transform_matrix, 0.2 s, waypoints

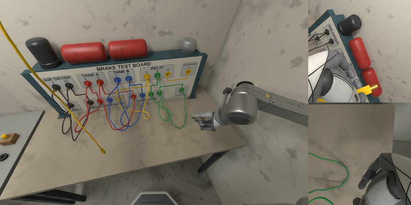R 465 -201 222, 44 70 -56, 0 -62 -78, 9, tips 17 33 122, 18 69 124, 7 47 80, -11 44 71. L 449 318 669, 65 -76 -9, -54 -54 65, 2, tips 18 -38 123, 19 -62 123, 7 -49 68, -11 -47 60. Base. Head -1 47. Camera 133 0 703, 68 -1 -73, -1 -100 0
right matrix: 0.900 -0.002 0.436 0.465 -0.342 -0.622 0.704 -0.201 0.269 -0.783 -0.560 0.222; gripper: 0.009; thumb: 0.017 0.033 0.122; index: 0.018 0.069 0.124; middle: 0.007 0.047 0.080; ring: -0.011 0.044 0.071
left matrix: 0.540 -0.540 0.646 0.449 0.366 -0.540 -0.758 0.318 0.758 0.645 -0.094 0.669; gripper: 0.002; thumb: 0.018 -0.038 0.123; index: 0.019 -0.062 0.123; middle: 0.007 -0.049 0.068; ring: -0.011 -0.047 0.060
base: 0.000 0.000 0.000
head: -0.011 0.821

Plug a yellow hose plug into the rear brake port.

right matrix: 0.900 -0.003 0.435 0.465 -0.343 -0.621 0.705 -0.200 0.269 -0.784 -0.560 0.222
left matrix: 0.541 -0.539 0.646 0.449 0.366 -0.541 -0.758 0.318 0.758 0.646 -0.095 0.669; gripper: 0.000; thumb: 0.023 -0.047 0.119; index: 0.020 -0.052 0.118
